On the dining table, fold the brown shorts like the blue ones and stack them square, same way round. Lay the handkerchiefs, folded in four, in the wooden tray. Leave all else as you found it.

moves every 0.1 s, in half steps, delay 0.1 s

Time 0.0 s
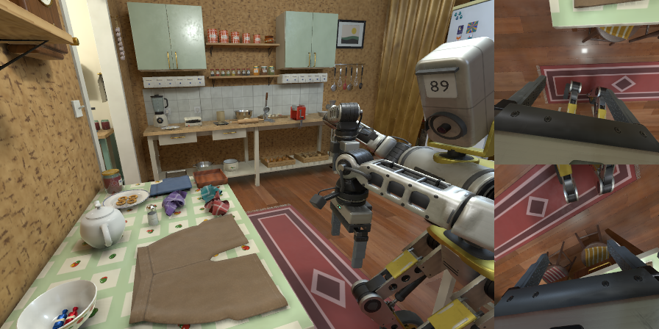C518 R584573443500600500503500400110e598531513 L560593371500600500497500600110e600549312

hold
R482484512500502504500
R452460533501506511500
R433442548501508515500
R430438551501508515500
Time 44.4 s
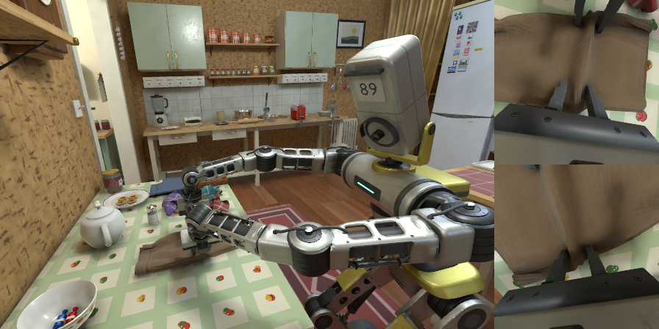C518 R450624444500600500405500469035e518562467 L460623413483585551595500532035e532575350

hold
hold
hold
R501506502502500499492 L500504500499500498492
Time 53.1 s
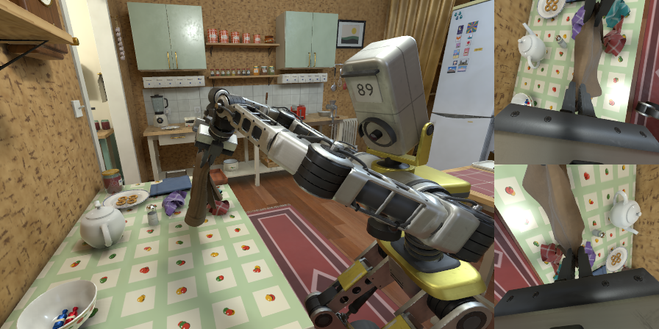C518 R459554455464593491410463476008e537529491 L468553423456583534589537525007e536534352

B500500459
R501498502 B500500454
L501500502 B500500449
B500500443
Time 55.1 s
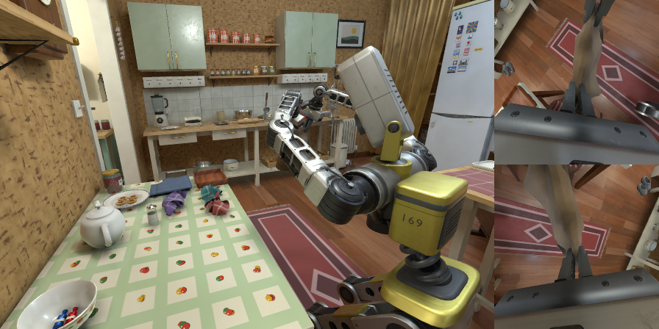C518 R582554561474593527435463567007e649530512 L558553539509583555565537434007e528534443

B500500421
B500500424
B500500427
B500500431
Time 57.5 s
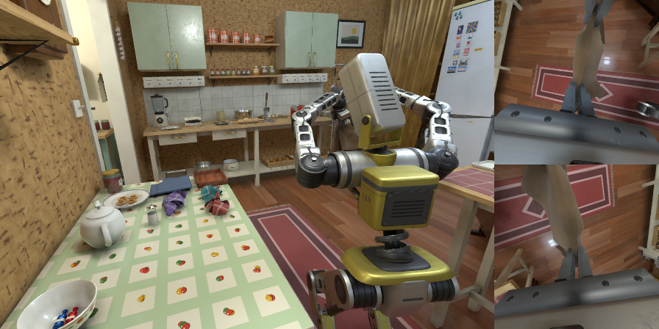C518 R660554584491593536476463590007e699529501 L629553575534583544525538411007e560534505

R498500501 L498500501 B568502536
B567502537
B564503535
B560502533
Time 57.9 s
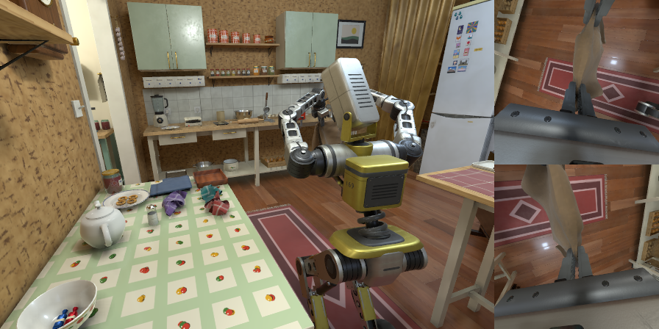C518 R640554617486593535466463586007e687529538 L609553605529583548534537414007e549534527

B554502529
B547501525
B538501520
R504498498 B527500515
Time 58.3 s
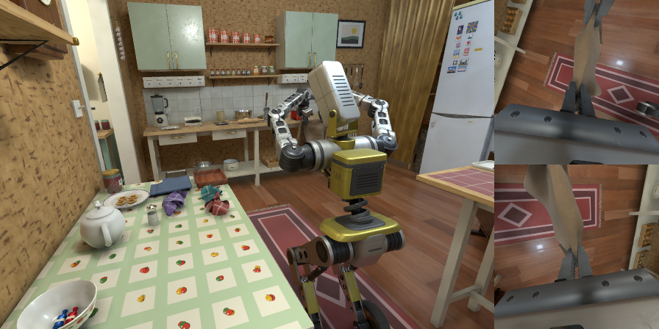C518 R621554641484593533459463583007e674529568 L592553627525583550541537417007e537534545

L504498498 B516500509
B507500504
B508500503
B519500506
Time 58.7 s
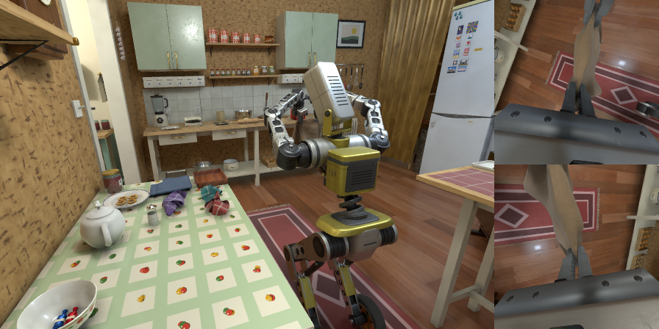C518 R616554648483593533457463582007e669530578 L587553632524583550543537418007e533534551

B533500511
B545501516
B554501519
B560501522
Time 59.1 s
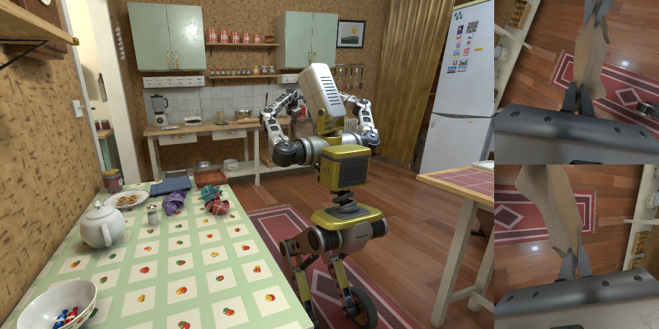C518 R606554662482593533454462580007e663530592 L578553646522583551546538420007e528534561

L498500501 B564501523
B566501524
B565501523
B561502522
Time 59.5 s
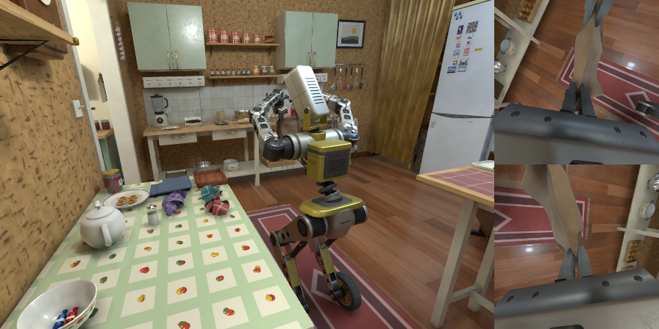C518 R585554688479593531448463577007e648529621 L558553670518583553552537423007e515534581

B555502519
B546501517
B536500513
B524500509
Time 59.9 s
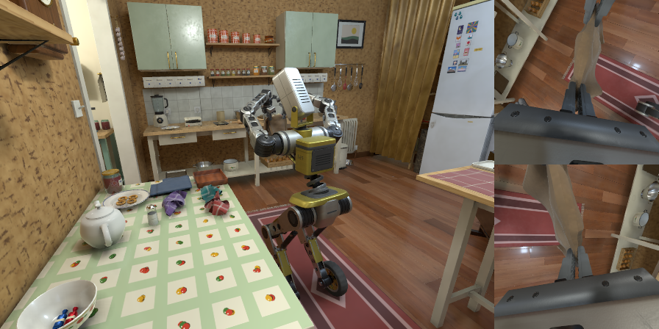C518 R567554708478593530444463574007e632529647 L540553689515583553556537426007e502534598

B512500504
B503500504
B500500508
B501500517
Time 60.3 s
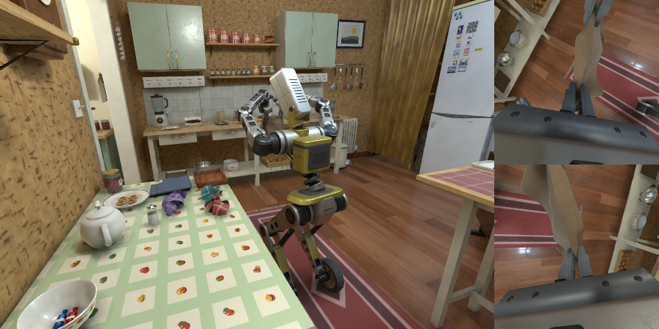C518 R562554712477593530443463573007e627530654 L536553692514583554557537427007e498534603

B503500525
R497500499 B504500533
L497500499 B505500541
B505500548
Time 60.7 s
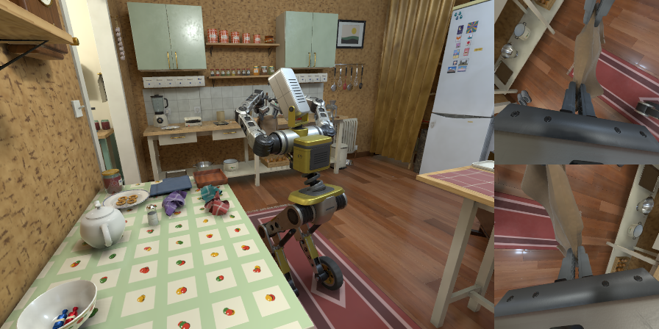C518 R549554712475593528437463568007e620529658 L525553690510583555563538432007e494534598

L497500499 B506500554
R500500500 B507501560
R498500501 B507501566
R497500499 B507500571
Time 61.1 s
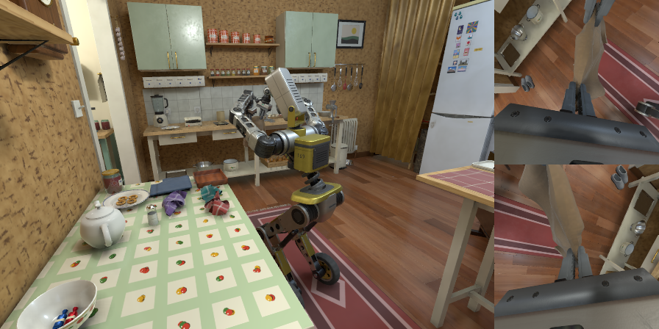C518 R521554707471593523427463557007e601529666 L501553682501583556573538443007e486534587

L499498498 B508500575
B509501578
B509501581
B509501583
